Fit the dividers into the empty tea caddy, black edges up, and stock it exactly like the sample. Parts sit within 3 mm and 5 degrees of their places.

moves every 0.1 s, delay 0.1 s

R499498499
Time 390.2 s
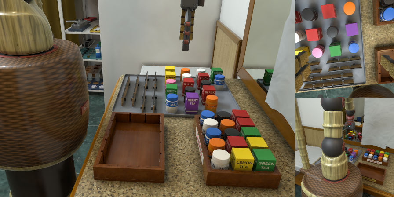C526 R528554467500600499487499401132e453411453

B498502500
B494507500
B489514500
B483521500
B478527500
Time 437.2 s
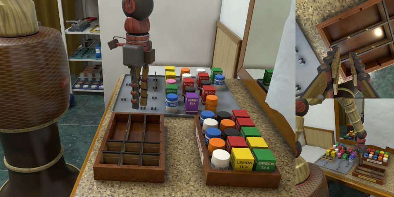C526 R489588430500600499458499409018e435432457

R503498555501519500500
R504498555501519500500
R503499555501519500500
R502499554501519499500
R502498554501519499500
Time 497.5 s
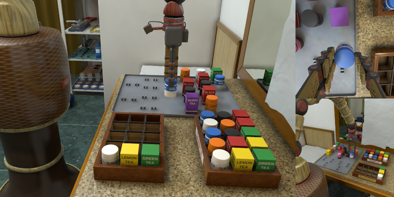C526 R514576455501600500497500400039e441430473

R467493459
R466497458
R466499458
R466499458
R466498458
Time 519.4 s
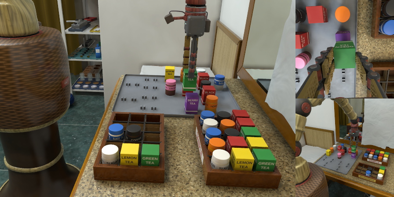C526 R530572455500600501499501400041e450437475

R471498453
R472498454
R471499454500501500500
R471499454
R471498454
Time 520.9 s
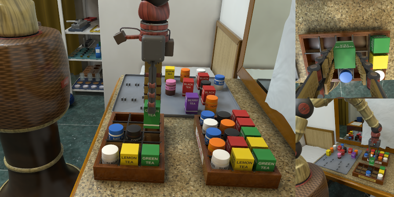C526 R499575402500600500496500400041e435435447

hold
hold
R500498502
R501498503
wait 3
R499506501
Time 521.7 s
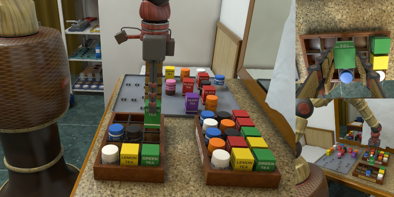C526 R499575403499600500496500400041e435435448

R499515500
R499524500
R499528501
R498528502
R498523502
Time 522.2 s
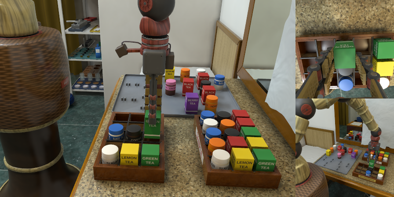C526 R500585402499600500496500400041e439441445

R499515501
R499509501
R499503501
R499500501
hold
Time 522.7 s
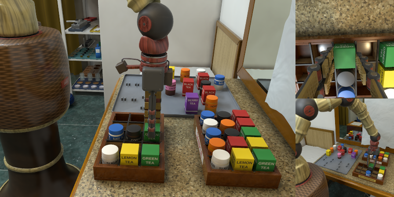C526 R499594402499600500496500400041e441446443

hold
R499498501500500500514
hold
hold
hold
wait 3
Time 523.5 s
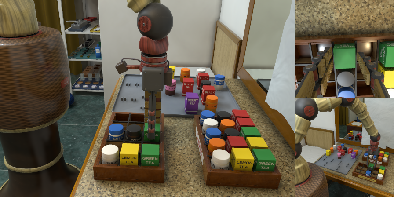C526 R499594402500600500496500400055e441446443

hold
R499490501
R500482502
R504475507
R508474515
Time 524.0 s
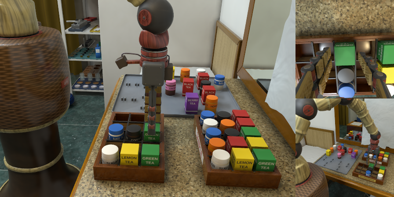C526 R500588403500600500496500400055e440442445

R517479528
R525487540
R530494546
R531497546
R530499546
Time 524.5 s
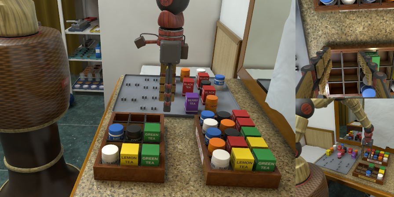C526 R513582423499600500496500400055e445439457

R530498546
R530497546
R530498546
R530499546
R530498545
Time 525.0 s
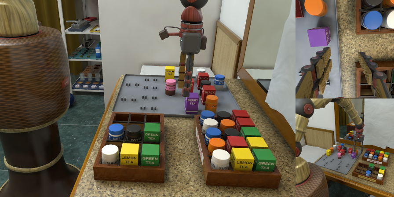C526 R528582446499600500496500400055e452442468

R530498545
R530498545
R529499545
R530498545
R530498545
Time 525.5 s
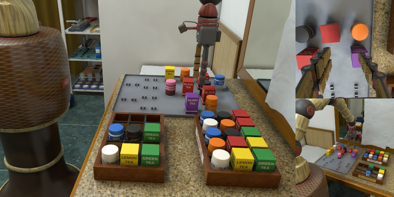C526 R545582471499600499496499400055e461448481

R530498544
R530498544
R530498544
R529499544
R528500542
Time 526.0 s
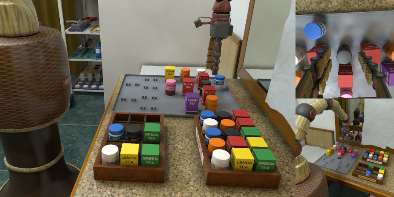C526 R562582496499600499496499400055e469459493

R524502537
R519504529
R511506517
R505507508
hold
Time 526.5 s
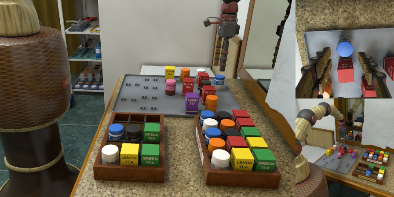C526 R573586512499600499496499400055e476473503

hold
hold
hold
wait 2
R498498498
R497498497
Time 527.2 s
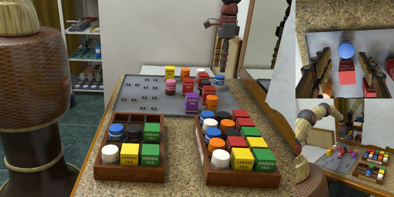C526 R573586512500600500496500400055e476474503

hold
hold
hold
R499505499
R500513499
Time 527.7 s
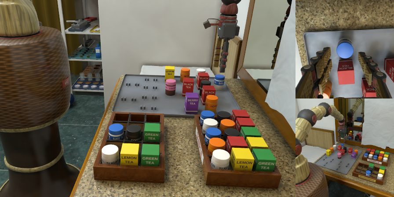C526 R573586512500600500496500400055e476473503

R499519499
R500519499500499499482
R498515499
R498509499
R498503499
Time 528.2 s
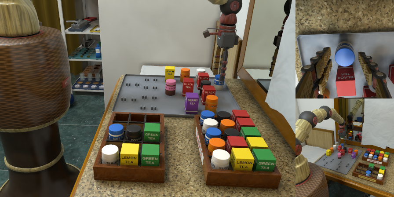C526 R573596511500600500497500400055e478480503

hold
hold
hold
R499489500
R498479499500500500496
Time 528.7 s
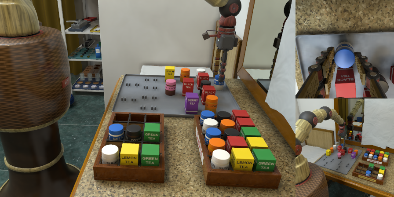C526 R573597511500600500497500400040e478480503

R497464498
R493455495
R485454488
R475463480
R465477472
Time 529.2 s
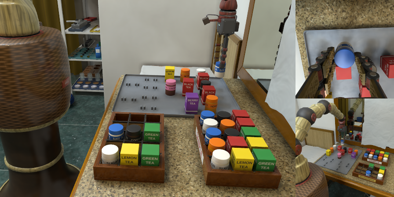C526 R570580509501600500497500400039e473465501

R459489466
R456497463
R456498463
R455498464
R455498463500501501500
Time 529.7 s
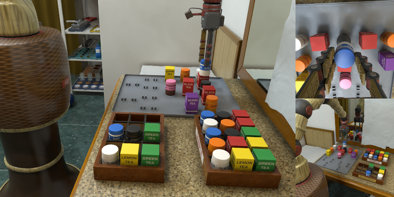C526 R550574491501600500497500400039e461445492

R456498463
R456498463
R456498464
R456498464
R456498464
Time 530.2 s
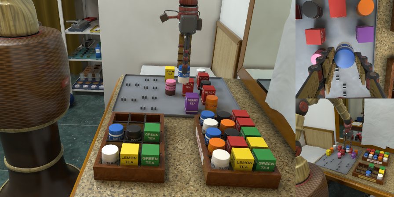C526 R526574472501600501496501400039e448434482

R455499463
R456498463
R456499464
R457498464
R456499464
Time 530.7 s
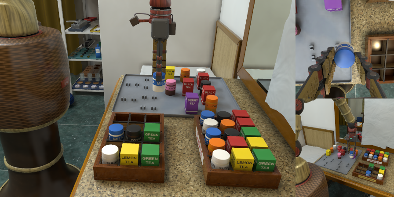C526 R503574452501600501496501400039e435426473

R457498464
R458499466
R463501470
R470503476
R480504484
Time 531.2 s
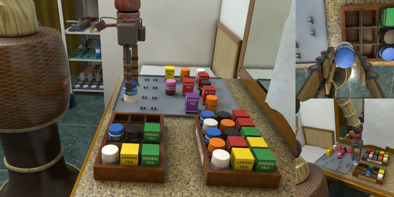C526 R479575432500600501496501400039e423422462

R490504491
R496502497
hold
hold
hold
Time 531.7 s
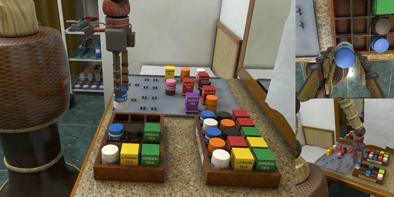C526 R475577428500600501496501400039e422423461

hold
R500498502
R500498503
hold
hold
hold
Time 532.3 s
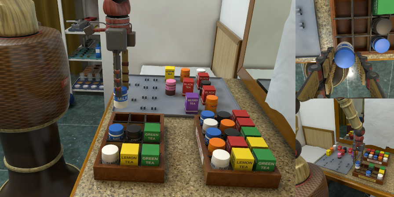C526 R475577429500600501496501400039e422422461

R499507500
R500516501
R500524501499500501500
R500526500
R499527501
